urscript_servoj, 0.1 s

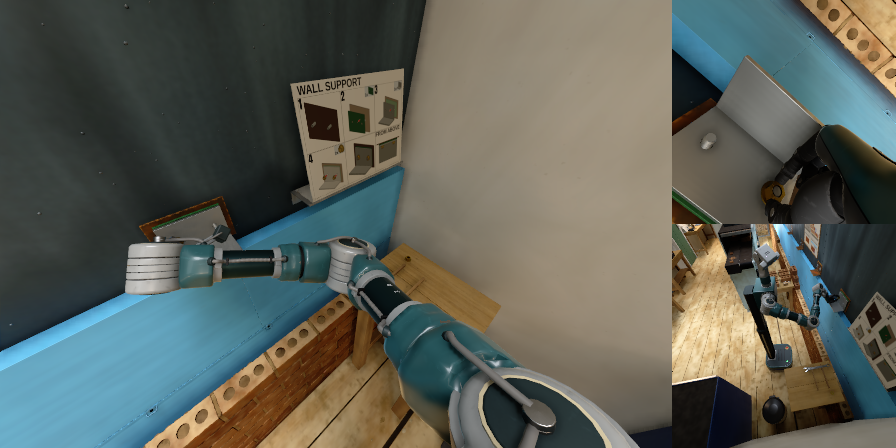R joints 66 14 -68 100 22 -90 -123, 644 70 1151, 98 16 -8, -6 -11 -99, 8, tips 15 29 124, 16 59 126, 7 44 74, -10 40 66, -22 39 60. Torso joints 810. Base. Head -32 40. Camera 127 -46 1541, 65 -40 -65, -53 -85 0
servoj([1.1438, 0.2459, -1.1897, 1.7392, 0.3860, -1.5624, -2.1383])
rq_move(234)
set_thumb([0.015, 0.029, 0.124])
set_index([0.016, 0.059, 0.126])
set_middle([0.007, 0.044, 0.074])
set_ring([-0.010, 0.040, 0.066])
set_little([-0.022, 0.039, 0.060])
set_torso([0.810])
set_base([0.000, 0.000, 0.0000])
set_head([-0.5562, 0.6982])

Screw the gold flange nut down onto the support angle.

servoj([1.0105, 0.3032, -1.0032, 1.7986, 0.4717, -1.3493, -1.9711])
rq_move(255)
set_thumb([0.017, 0.057, 0.114])
set_index([0.020, 0.035, 0.114])
set_middle([0.007, 0.044, 0.071])
set_ring([-0.010, 0.040, 0.063])
set_little([-0.020, 0.039, 0.057])
set_base([0.000, 0.000, 0.0003])
set_head([-0.5547, 0.6981])
